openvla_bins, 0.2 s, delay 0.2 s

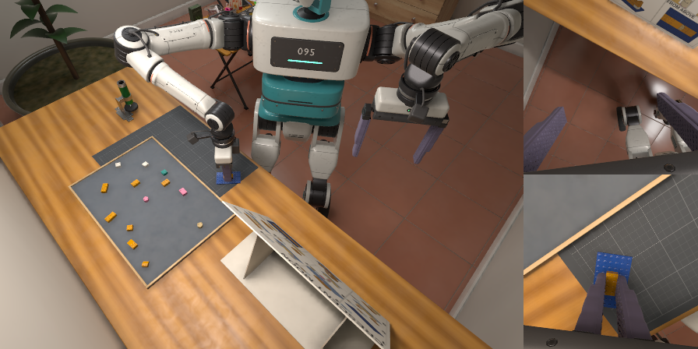R -111 2 1061, 0 60 80, -6 -80 60, 15. L 289 -49 747, 0 60 80, -99 -12 9, 128. Base. Camera 1665, 0 -60 -80

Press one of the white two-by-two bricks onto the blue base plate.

128 127 127 128 128 128 53 128 128 128 128 128 128 255 128 128 128
